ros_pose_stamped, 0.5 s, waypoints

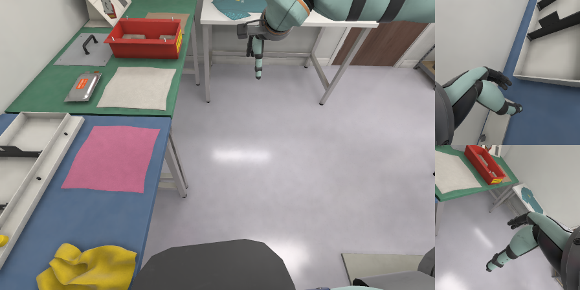R 556 -153 294, 0 0 -100, 100 0 0, 81, tips 13 -10 103, 18 89 104, 3 89 105. L 114 681 104, -5 5 -100, -66 -75 -1, 44, tips 13 -11 105, 20 -68 106, 5 -67 105. Base. Camera 112 -7 577, 57 -7 -82, -11 -99 1
right_pose: {position: {x: 0.5556, y: -0.1525, z: 0.2937}, orientation: {x: -0.708, y: -0.707, z: 0.002, w: 0.000}}
right_gripper: {position: 0.0806}
right_thumb: {thumb_x: 0.0126, thumb_y: -0.0103, thumb_z: 0.1033}
right_index: {index_x: 0.0178, index_y: 0.0890, index_z: 0.1043}
right_middle: {middle_x: 0.0034, middle_y: 0.0895, middle_z: 0.1053}
left_pose: {position: {x: 0.1135, y: 0.6808, z: 0.1043}, orientation: {x: -0.935, y: 0.353, z: 0.034, w: 0.016}}
left_gripper: {position: 0.0441}
left_thumb: {thumb_x: 0.0131, thumb_y: -0.0108, thumb_z: 0.1047}
left_index: {index_x: 0.0203, index_y: -0.0675, index_z: 0.1058}
left_middle: {middle_x: 0.0055, middle_y: -0.0674, middle_z: 0.1052}
base: {forward: 0.0000, left: 0.0000, turn_left: 0.000}

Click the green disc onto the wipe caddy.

right_pose: {position: {x: 0.5555, y: -0.1526, z: 0.2940}, orientation: {x: -0.708, y: -0.707, z: 0.002, w: 0.000}}
left_pose: {position: {x: 0.0126, y: 0.7546, z: 0.1046}, orientation: {x: -0.993, y: 0.118, z: 0.018, w: 0.006}}
left_gripper: {position: 0.0442}
left_thumb: {thumb_x: 0.0133, thumb_y: -0.0101, thumb_z: 0.1047}
left_index: {index_x: 0.0204, index_y: -0.0675, index_z: 0.1058}
left_middle: {middle_x: 0.0054, middle_y: -0.0680, middle_z: 0.1051}
base: {forward: -0.0001, left: 0.0001, turn_left: 0.000}
